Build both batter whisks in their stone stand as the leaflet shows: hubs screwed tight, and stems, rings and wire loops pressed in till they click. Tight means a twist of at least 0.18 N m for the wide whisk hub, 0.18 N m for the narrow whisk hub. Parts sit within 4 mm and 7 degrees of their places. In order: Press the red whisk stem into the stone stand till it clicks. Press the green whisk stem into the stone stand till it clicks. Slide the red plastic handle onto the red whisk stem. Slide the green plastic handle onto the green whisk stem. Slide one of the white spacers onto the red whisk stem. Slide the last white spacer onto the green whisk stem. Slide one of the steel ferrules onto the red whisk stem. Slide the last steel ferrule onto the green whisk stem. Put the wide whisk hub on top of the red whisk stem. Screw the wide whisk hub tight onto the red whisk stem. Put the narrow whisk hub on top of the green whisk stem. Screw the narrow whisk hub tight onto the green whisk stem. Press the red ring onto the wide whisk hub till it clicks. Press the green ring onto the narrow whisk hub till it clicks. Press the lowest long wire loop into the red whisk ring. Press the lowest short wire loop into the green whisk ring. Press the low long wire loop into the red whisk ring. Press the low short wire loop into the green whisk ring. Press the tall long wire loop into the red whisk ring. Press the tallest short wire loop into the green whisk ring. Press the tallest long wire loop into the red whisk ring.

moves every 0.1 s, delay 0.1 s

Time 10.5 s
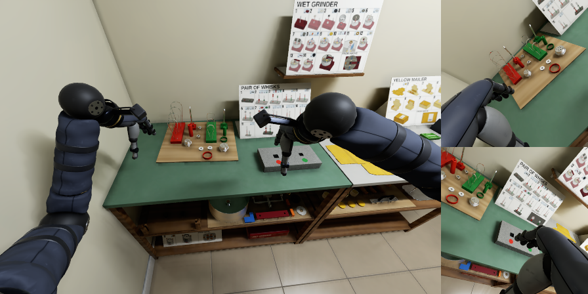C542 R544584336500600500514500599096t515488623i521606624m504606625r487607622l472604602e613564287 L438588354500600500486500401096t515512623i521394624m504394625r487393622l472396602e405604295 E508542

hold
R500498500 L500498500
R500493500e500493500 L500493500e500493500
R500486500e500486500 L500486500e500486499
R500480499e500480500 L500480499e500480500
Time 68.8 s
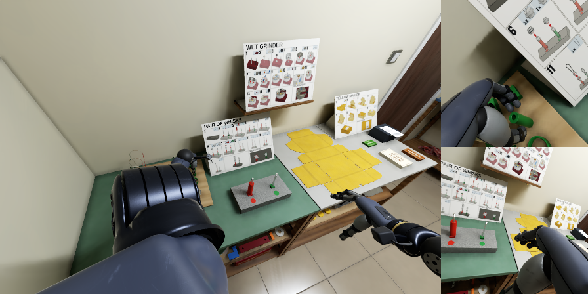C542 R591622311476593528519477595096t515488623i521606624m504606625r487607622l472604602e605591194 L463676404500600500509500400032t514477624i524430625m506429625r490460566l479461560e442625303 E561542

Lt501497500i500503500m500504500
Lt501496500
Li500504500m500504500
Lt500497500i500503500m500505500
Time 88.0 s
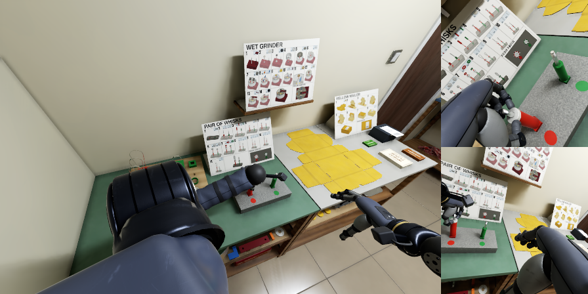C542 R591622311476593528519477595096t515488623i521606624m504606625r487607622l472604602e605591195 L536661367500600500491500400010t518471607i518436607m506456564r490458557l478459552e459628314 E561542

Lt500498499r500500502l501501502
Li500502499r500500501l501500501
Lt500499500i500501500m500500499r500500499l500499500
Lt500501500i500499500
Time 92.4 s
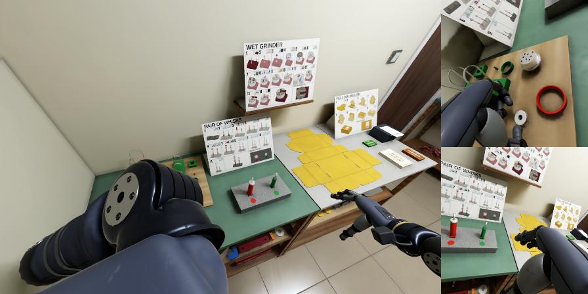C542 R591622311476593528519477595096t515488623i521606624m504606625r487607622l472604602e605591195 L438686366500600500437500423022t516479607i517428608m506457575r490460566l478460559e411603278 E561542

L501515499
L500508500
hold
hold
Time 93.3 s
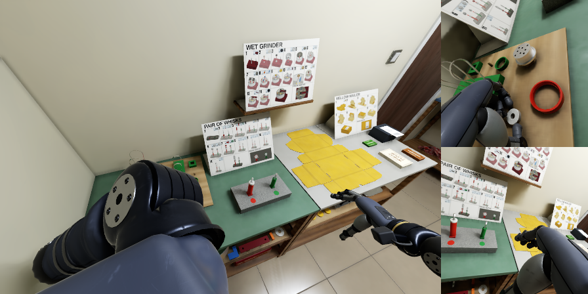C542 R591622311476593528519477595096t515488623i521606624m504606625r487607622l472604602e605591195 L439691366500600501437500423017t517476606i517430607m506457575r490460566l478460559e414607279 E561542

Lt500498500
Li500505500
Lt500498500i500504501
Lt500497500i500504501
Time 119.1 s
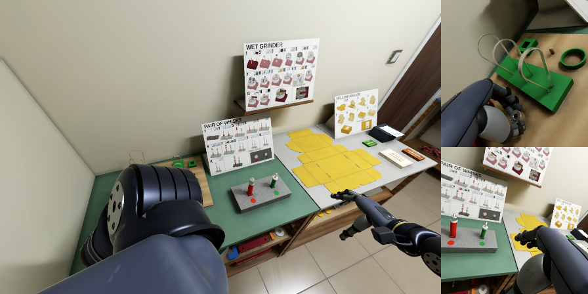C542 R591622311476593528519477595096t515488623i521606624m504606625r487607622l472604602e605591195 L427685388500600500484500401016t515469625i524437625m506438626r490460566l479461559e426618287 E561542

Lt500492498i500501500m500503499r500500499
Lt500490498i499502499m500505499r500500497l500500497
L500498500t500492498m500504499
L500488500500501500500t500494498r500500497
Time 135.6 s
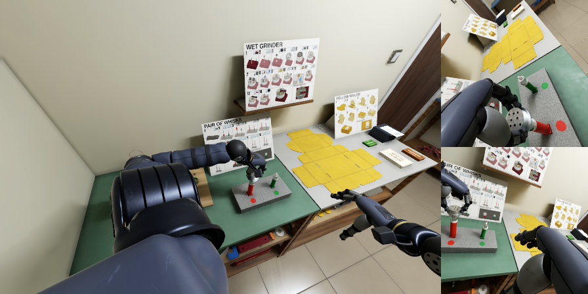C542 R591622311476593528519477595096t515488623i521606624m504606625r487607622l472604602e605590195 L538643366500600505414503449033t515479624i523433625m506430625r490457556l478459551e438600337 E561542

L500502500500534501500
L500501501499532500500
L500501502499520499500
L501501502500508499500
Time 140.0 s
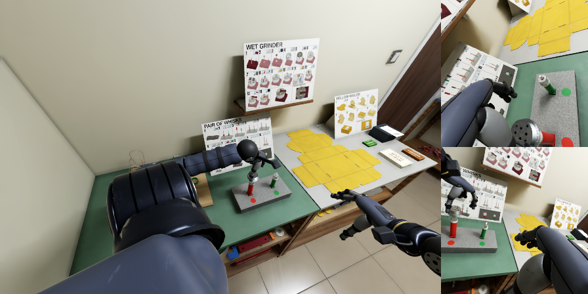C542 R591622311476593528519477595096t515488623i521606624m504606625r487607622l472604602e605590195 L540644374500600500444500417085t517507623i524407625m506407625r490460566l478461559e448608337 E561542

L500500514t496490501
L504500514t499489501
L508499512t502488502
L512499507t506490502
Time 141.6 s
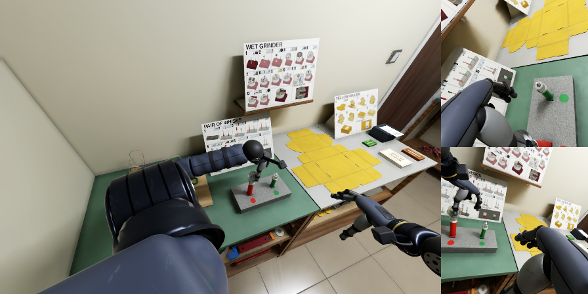C542 R591622311476593528519477595096t515488623i521606624m504606625r487607622l472604602e605590195 L545644373500600500444500417082t522504624i524407625m506407625r490460566l478461559e452609337 E561542

L488500503t493499500
L490500507t493496500
L493500510t495494501
L496500512t496492501
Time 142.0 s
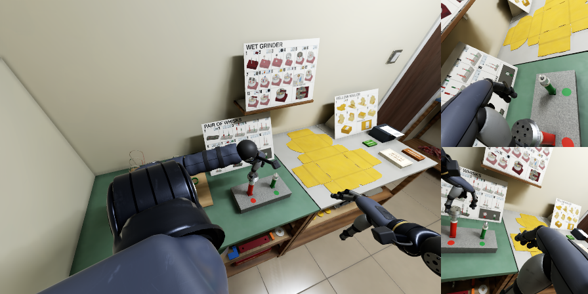C542 R591622311476593528519477595096t515488623i521606624m504606625r487607622l472604602e605591195 L540644374500600500443500418086t516507623i524407625m506407625r490460566l478461559e447607337 E561542

L500500514t497491501
L505500513t500490501
L509500511t503489501
L512500507t506490502
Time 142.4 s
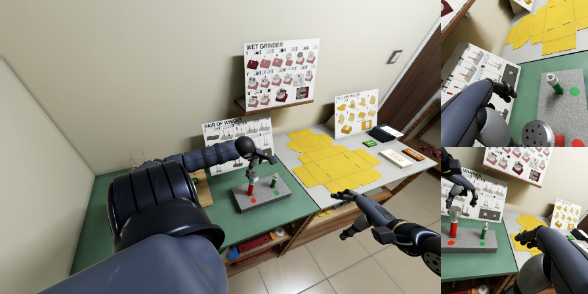C542 R591622311476593528519477595096t515488623i521606624m504606625r487607622l472604602e606591195 L539644379500600500443500418082t508504623i524407625m506407625r490460566l478461559e448606338 E561542

L513499503t509492502
L510499500t510495502
Lt511499501
Lt511503500
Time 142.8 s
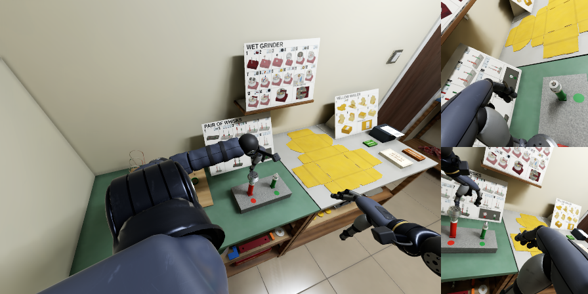C542 R591622310476593527519477595096t515488623i521606624m504606625r487607622l472604602e605590194 L543644381500600500443500418071t509493625i524407625m506407625r490460566l478461559e452606339 E561542

Lt511505500
Lt511508500
Lt510511500
Lt509513499
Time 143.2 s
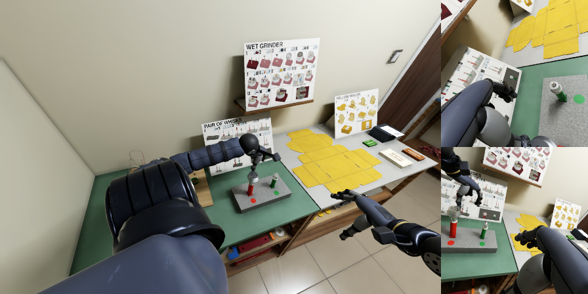C542 R591622310476593527519477595096t515488623i521606624m504606625r487607622l472604602e605590194 L543644381500600500443500418068t514490625i524407625m506407625r490460566l478461559e452606339 E561542

Lt508515499
Lt507517498
Lt507518498
L502502494t507520497
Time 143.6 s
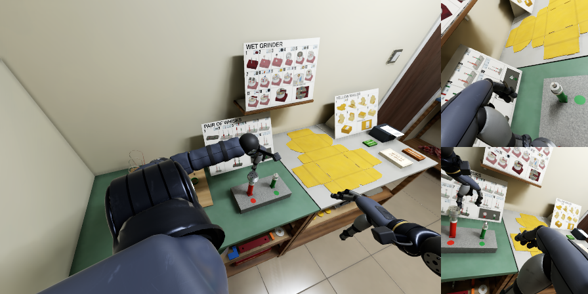C542 R591622310476593527519477595096t515488623i521606624m504606625r487607622l472604602e605590194 L543644382500600500443501418069t516491625i524407625m506407625r490460566l478461559e452606339 E561542

L506502492t506521497
L510501490t506521496
L510501486t506522496
L507501484t505523496
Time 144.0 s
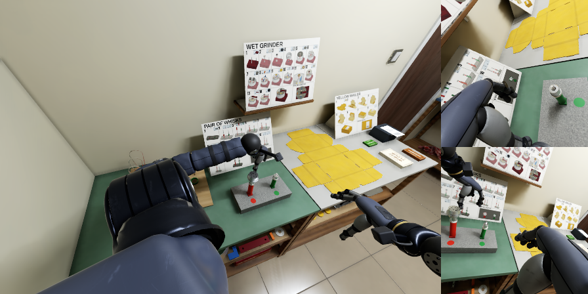C542 R591622310476593527519477595096t515488623i521606624m504606625r487607622l472604602e605590194 L546644381501600500443501418072t517494625i524407625m506407625r490460566l478461559e454607339 E561542

L503502482t503523495
L498501483t495519495
L494500487t493509497
L493500491t493496501
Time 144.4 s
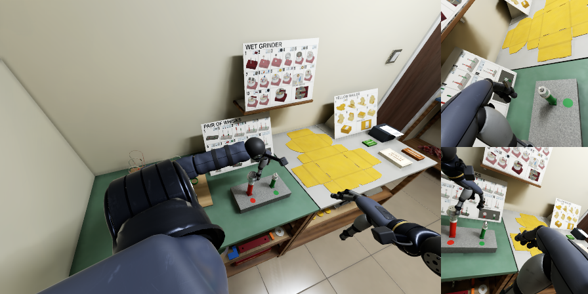C542 R590622311476593528519477595096t515488623i521606624m504606625r487607622l472604602e605591195 L547644376500600500444500417093t524514621i524407625m506407625r490460566l478461559e455610339 E561542

L492501494t495486504
L491500495t496485504
L489500499t497487502
L488500503t496489501
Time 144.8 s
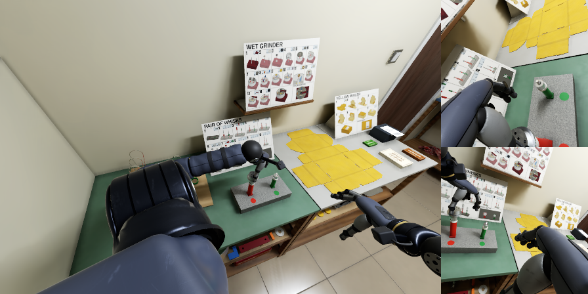C542 R590622311476593528519477595096t515488623i521606624m504606625r487607622l472604602e605590194 L544644372500600500444500417086t518507623i524407625m506407625r490460566l478461559e451609337 E561542

L489500509t494490501
L492500513t493490501
L496500516t492489501
L501500517t494486501
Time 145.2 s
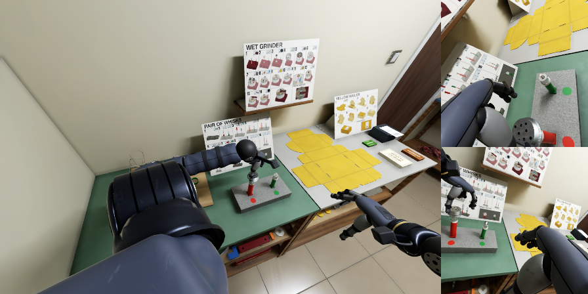C542 R591622311476593528519476595096t515488623i521606624m504606625r487607622l472604602e605591195 L540644374500600499444500417084t517506624i524407625m506407625r490460566l478461559e447607337 E561542

L506500515t499485501
L509500511t504487501
L512500506t507491501
L514499503t508496501e513501505
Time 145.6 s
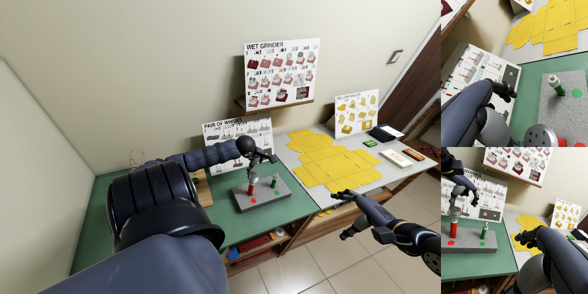C542 R591622310476593527519477595096t515488623i521606624m504606625r487607622l472604602e605590194 L540645380500600500443500418073t507495624i524407625m506407625r490460566l478461559e449606338 E561542

L514500499t509500501
L512500496t509504501
L508501495t508507501
Lt507509500
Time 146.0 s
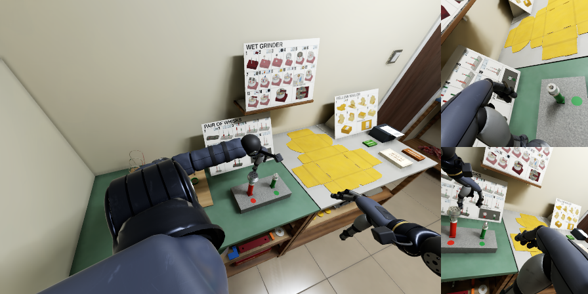C542 R591622310476593527519477595096t515488623i521606624m504606625r487607622l472604602e605590194 L545644381500600500443500418067t513489625i524407625m506407625r490460566l478461559e454607340 E561542

Lt505511500
Lt503512499
Lt502514499
Lt500515498
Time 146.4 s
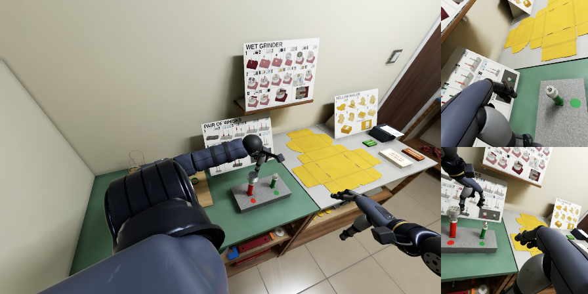C542 R591622310476593527519477595096t515488623i521606624m504606625r487607622l472604602e605590194 L546644380500600500443500418069t519491625i524407625m506407625r490460566l478461559e454607340 E561542

Lt499516498
L499501497t498517497
Lt498518497
L499501495t497519497
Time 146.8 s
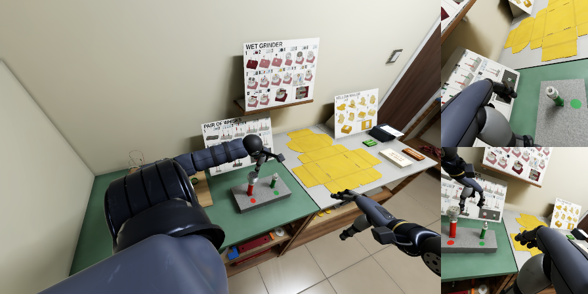C542 R590622310476593527519477595096t515488623i521606624m504606625r487607622l472604602e605590194 L546644381501600500444500417071t519493625i524407625m506407625r490460566l478461559e454607339 E561542

L501501490t496520496
L502502486t496521496
L501502483t496522495
L496502483t494522495
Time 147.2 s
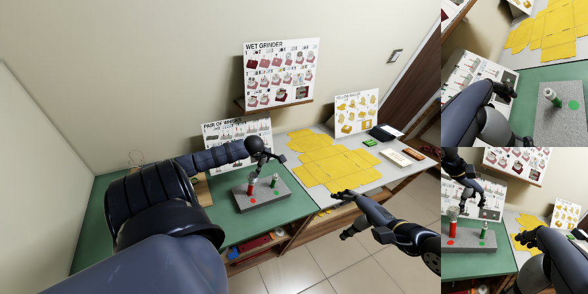C542 R590622310476593527519477595096t515488623i521606624m504606625r487607622l472604602e605590194 L548644379501600500444501417073t519495625i524407625m506407625r490460566l478461559e455608339 E561542

L491501486t490518495
L490500491t490508497
L489500495t493498499
L490501498t497493500
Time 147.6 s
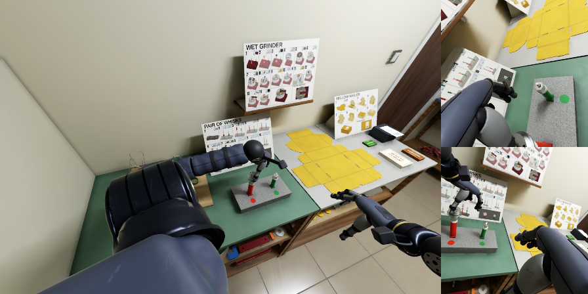C542 R591622311476593528519477595096t515488623i521606624m504606625r487607622l472604602e605591195 L546645373500600500444500417094t514516620i524407625m506407625r490460566l478461559e453609338 E561542

L490501500t502488503
L490500503t503487504
L490499508t503487504
L493500512t502488502
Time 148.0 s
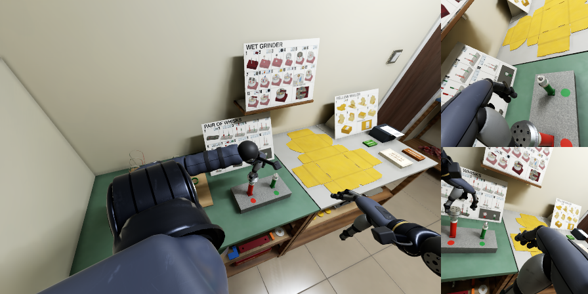C542 R591622311476593528519477595096t515488623i521606624m504606625r487607622l472604602e605591195 L541645373500600500443500418086t514508622i524407625m506407625r490460566l478461559e448607337 E561542

L498501514t500488501
L503500515t501488501
L508500514t503489501
L512500510t506491501
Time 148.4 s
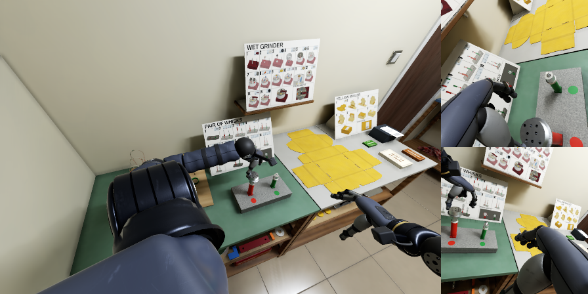C542 R591622311476593528519477595096t515488623i521606624m504606625r487607622l472604602e606591195 L539645378500600500443500418080t510502623i524407625m506407625r490460566l478461559e448606338 E561542

L514499505t509493501
L514499500t510496501
L514500496t511500501
L514500496t511504501
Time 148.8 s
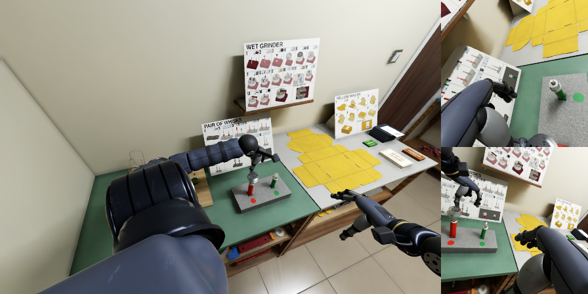C542 R591622310476593527519477595096t515488623i521606624m504606625r487607622l472604602e605590194 L543645381500600500443500418069t510491624i524407625m506407625r490460566l478461559e451606339 E561542

L513501502500499500500t509507501
L509498507t505508500
L505489506t498506500
L498485497t495504499
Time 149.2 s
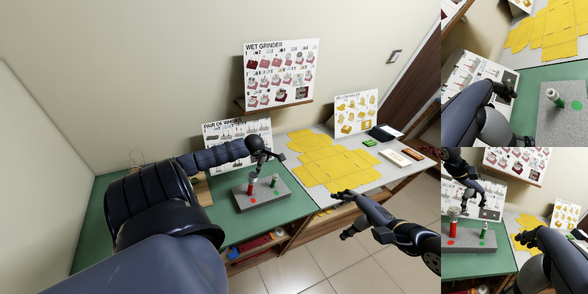C542 R591622311476593528519477595096t515488623i521606624m504606625r487607622l472604602e605591195 L548645383500600500443500418074t521496625i524407625m506407625r490460566l478461559e457608341 E561542

L487489482t494502499
L478496471
L476501467e470495490
L479507471
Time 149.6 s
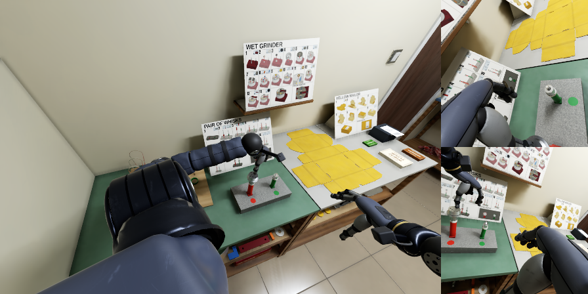C542 R591622310476593527519477595096t515488623i521606624m504606625r487607622l472604602e605590194 L543640376500600500444500417078t516499624i524407625m506407625r490460566l478461559e451606339 E561542

L487513482
L494513492
L498507497
L500502499
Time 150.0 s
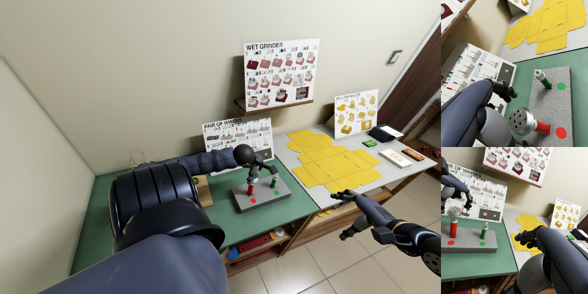C542 R591622311476593528519477595096t515488623i521606624m504606625r487607622l472604602e605591195 L537645368500600500444501417078t515499624i524407625m506407625r490460566l478461559e443606335 E561542

hold
hold
Lt500493500i500505500m500505500
hold
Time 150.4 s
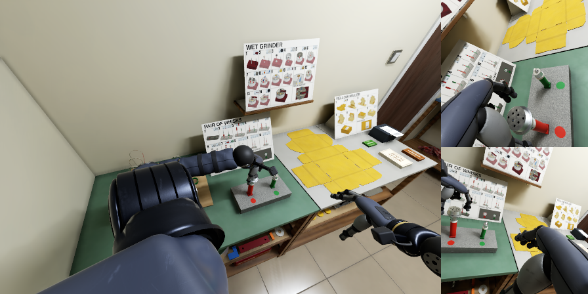C542 R591622311476593528519477595096t515488623i521606624m504606625r487607622l472604602e605591195 L537645367500600500444500417078t515499624i524407625m506407625r490460566l478461559e443607335 E561542

Lt500493500i500505500m500505500
Lt500494500i500505500m500505500
Lt500495500i500505500m500505500
Lt500495500i500505500m500505500
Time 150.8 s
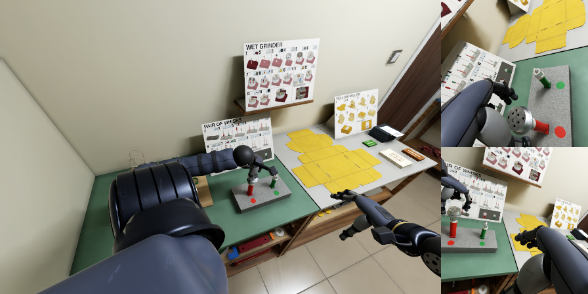C542 R591622311476593528519477595096t515488623i521606624m504606625r487607622l472604602e605591194 L537645367500600500444500417064t515492624i524413625m506413625r490460566l478461559e443607335 E561542

Lt500496500i500505500m500505500
Lt500496500i500505500m500505500
Lt500496500i500505500m500505500
Lt500496500i500505500m500505500
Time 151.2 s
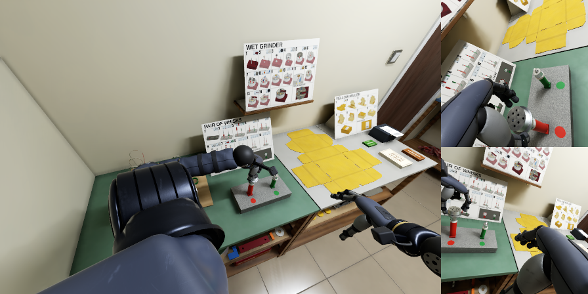C542 R591622311476593528519477595096t515488623i521606624m504606625r487607622l472604602e605591194 L537645367500600500444500417052t515486624i524419625m506419625r490460566l478461559e443607335 E561542

Lt500497500i500505500m500505500
Lt500497500i500505500m500505500
Lt500497500i500505500m501505500
Lt500496500i500505500m501505500
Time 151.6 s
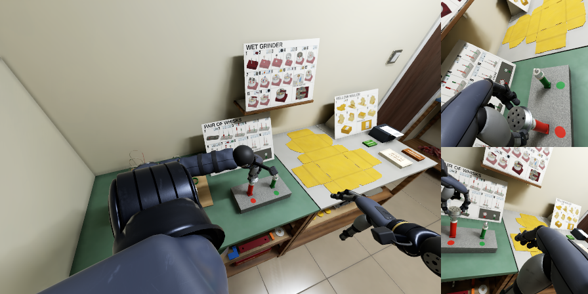C542 R591622311476593528519477595096t515488623i521606624m504606625r487607622l472604602e605591194 L537645367500600500444500417042t515482624i524425625m506425625r490460566l478461559e443607335 E561542

Li500505500m500505500
Lt500501500i500505500m500501500
Lt500497500i500501500m500502500
Lt501482496i499507498m500508497r500500498l501500499
Lt502468491i498513496m499515494r500500497l501500497
Lt503463488i498517495m499517493
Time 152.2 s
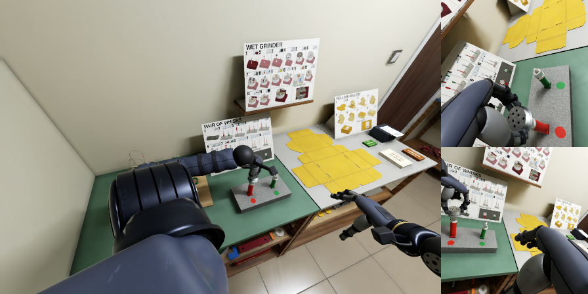C542 R591622311476593528519477595096t515488623i521606624m504606625r487607622l472604602e605591194 L537645367500600500444500417035t515480624i524431625m507430626r490460566l479461559e443607335 E561542

L500500500500506500500t503465488i498517495m499517493r500500497
L500500500500521500500t503464487i498518494m500518493r500500497l500500498
L500500501500534500500l500500498
L499500501500538500500r500500497l500499498
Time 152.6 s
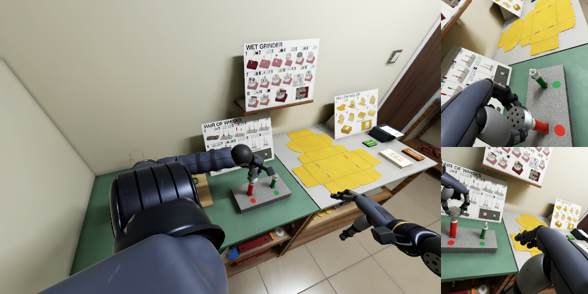C542 R591622311476593528519477595096t515488623i521606624m504606625r487607622l472604602e605591195 L537645367500600500432500426032t516478624i524431625m505430625r491460562l479461556e440603337 E561542

L500500500500539500500
L500500500500539499500m499519493r500499497l500499498
L500500501500538499500e505466519
L500500502500537500500
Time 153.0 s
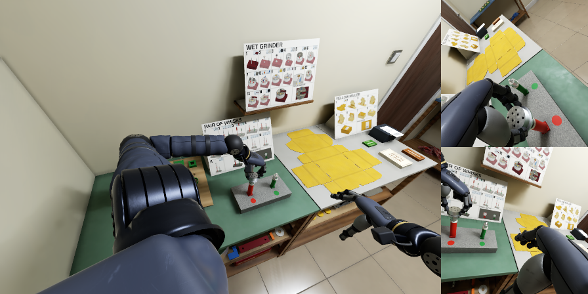C542 R591622311476593528519477595096t515488623i521606624m504606625r487607622l472604602e605591194 L537645367500600500403500476032t516478624i525432625m506430625r491460559l479459554e436584346 E561542

L500500502500537500500i497518495r499499498l500499498e514506506
L500500502499538499500
L501500501499539499500
L501500501500540499500t499465487i497519494r500498499
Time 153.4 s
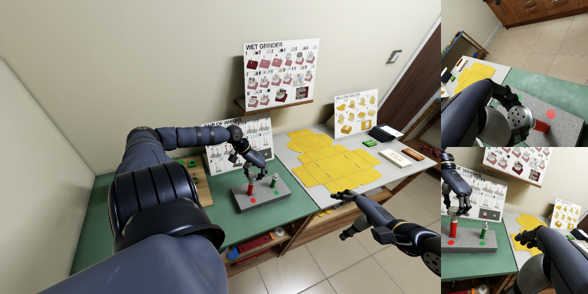C542 R591622311476593528519477595096t515488623i521606624m504606625r487607622l472604602e605591195 L537645367500600500405500530032t518478624i524431625m505431625r490459556l478458551e442584350 E561542

L501500501500540500500
L501499500500539500500
L501499500500539500500
L501500501500540500500
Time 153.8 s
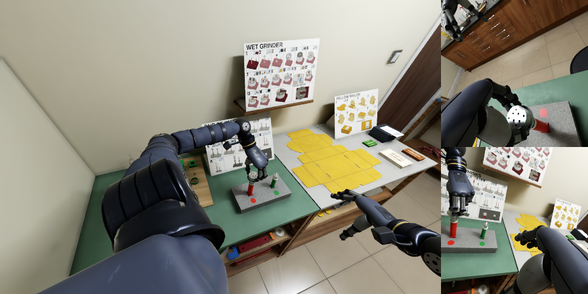C542 R591622311476593528519477595096t515488623i521606624m504606625r487607622l472604602e605591195 L537645367500600500437500578032t519478624i524431625m505431625r490457556l478458551e456591352 E561542

L501499501500535500500t496465487m501517493
L501499500500520500500
L501499500500507501500
Lt493465487
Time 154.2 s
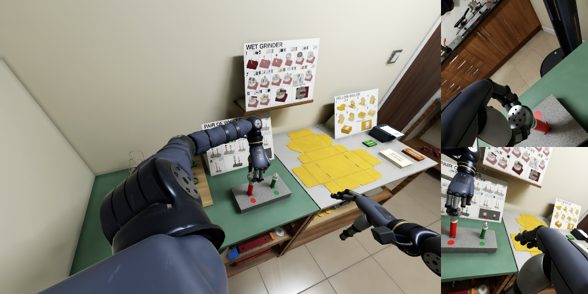C542 R591622311476593528519477595096t515488623i521606624m504606625r487607622l472604602e605591195 L537645367501600500478500597032t521478624i524431625m505432625r490457556l478458551e468594353 E561542

hold
Lt496477493i498513496m500512496
L502499501t499494499i500503499m500503499
Lt500501500i500499500m500499500
